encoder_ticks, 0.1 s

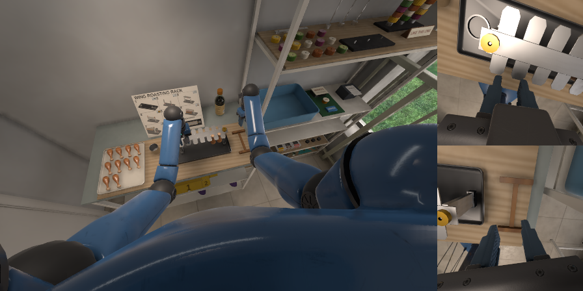R joints 9 31 79 0 -110 155, 602 -297 214, 0 0 -100, 27 -96 0, 36. L joints -17 25 88 0 -112 24, 553 65 211, 1 -1 -100, 10 -99 1, 28. Torso joints 845. Base. Head -14 60. Camera 95 -15 904, 48 -12 -87, -24 -97 0
2149,2398,2943,2046,801,3814,36,1849,2334,3045,2053,770,2317,28,845,0,0,2048,1889,2731

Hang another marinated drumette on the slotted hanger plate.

2149,2398,2943,2046,801,3814,36,1925,2286,3095,2048,762,2266,28,845,0,0,2048,1889,2730
